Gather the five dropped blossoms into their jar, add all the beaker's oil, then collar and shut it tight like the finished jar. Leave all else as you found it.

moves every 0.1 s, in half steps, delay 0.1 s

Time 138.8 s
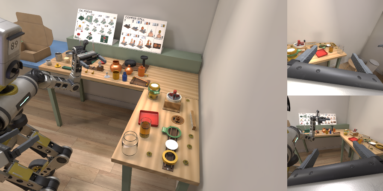C535 R405631363544507590588477459110e349692312 L442616488571507430429505430110e383681530

hold
R500498500 L500496500
R500490500e500488500 L500488500e500488500
R500478500e499478502 L500478500e498478499
R500468500e499468502 L500468500e498468499
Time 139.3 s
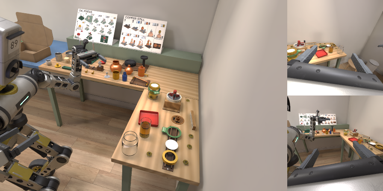C535 R405628363544507590588477459110e349689312 L442613488571507430429505430110e383678530

R500460500e501460498 L500460500e500460500
R500450500e503452493 L500452500e503452504
R500448500e504450491 L500450500e505450504
R500454500e502456496 L500454500e501456503
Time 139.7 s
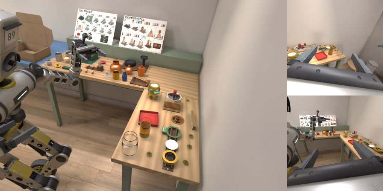C535 R405618363544507590588477459110e350679311 L442603488571507430429505430110e384668531

R500460500e499460502 L500460500e500460500
R500460500e499462502 L500460500e500460500
R500462500e499462502 L500462500e499462497
R500462500e499462502 L500462500e498462499
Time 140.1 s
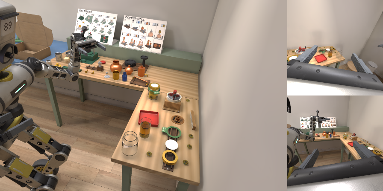C535 R405609363544507590588477459110e350670311 L442593488571507430429505430110e384659531

R500460500e500460500 L500460500e500460500
R500460500e500460500 L500460500e500460500
R500460500e500460500 L500460500e500460500
R500460500e500460500 L500460500e500460500
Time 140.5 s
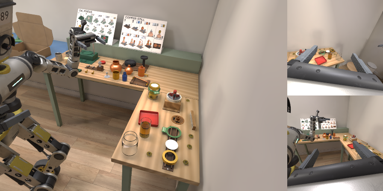C535 R405600363544507590588477459110e350661311 L442585488571507430429505430110e384650531

R500460500e500460500 L500460500e500460500
R500462500e499462502 L500462500e500462500
R500464500e499464502 L500464500e499464497
R500464500e499464502 L500462500e499464497
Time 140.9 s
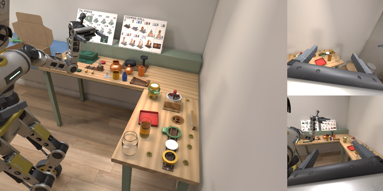C535 R405590363544507590588477459110e350653311 L442575488571507430429505430110e384642531

R500460500e500460500 L500458500e500460500
R500460500e500460500 L500460500e500460500
R500464500e498464504 L500466500e498464499
R500472500e496470509 L500474500e496472494
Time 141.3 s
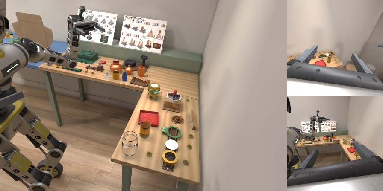C535 R405583362544507590588477459110e350644311 L442567488571507430429505430110e384633531

R500484500e496480509 L500482500e496482494
R500494500
hold
hold
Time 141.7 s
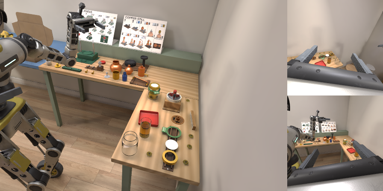C535 R405581363544507590588477459110e349642312 L442565488571507430429505430110e383631530

hold
hold
B501500501
B510500508
B524500521
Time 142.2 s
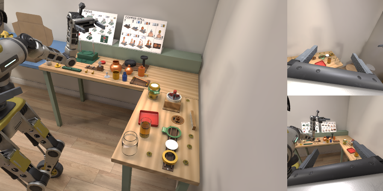C535 R405580363544507590588477459110e352642312 L442565488571507430429505429110e384631530

L505502503 B538501534
B549502543
R503500504 B555503548
B555503548
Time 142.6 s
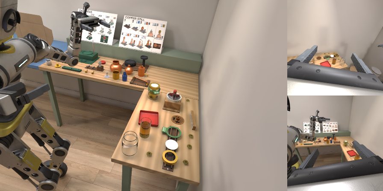C535 R433580373532507595593477471110e385642316 L454565503579507440439505421110e390631536

B550502544
B540501536
L496498498 B526501524
B511500510
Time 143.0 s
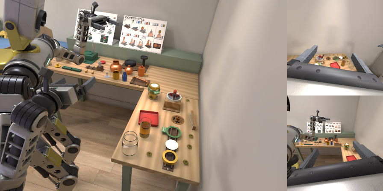C535 R456581385521507597595477481110e415641323 L462565516585507448448505415110e395631543

R495498497 L495498497 B503500496
B504500483
R501500498 L503500499 B510500472
L506502501 B516499461
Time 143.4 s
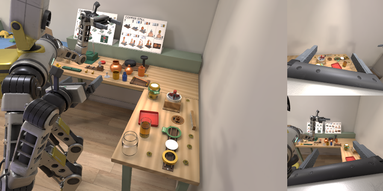C535 R457580384524507597595477478110e413642322 L466565514584507446446505416110e402631542

R501500498 B520499451
L502498496 B523499443
B525499436
B528498430
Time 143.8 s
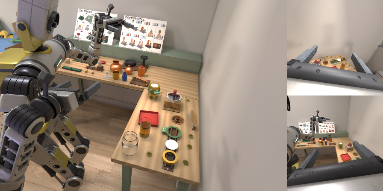C535 R458580373539507592590477464110e404642320 L488565501574507434433505426110e432631538

L501500498 B529498426
B530498424
B529498425
B528498427
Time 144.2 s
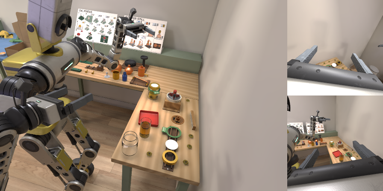C535 R456580358559507581580477444110e392642318 L515565475557507418418505443110e469631525

B527498431
B525498437
B522499444
L499500502 B518499453
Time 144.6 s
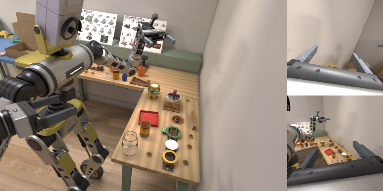C535 R452580345574507567566477429110e381642319 L534565447539507408408505461110e498631506

B514500463
B510500474
B505500486
R502500501 L498500504
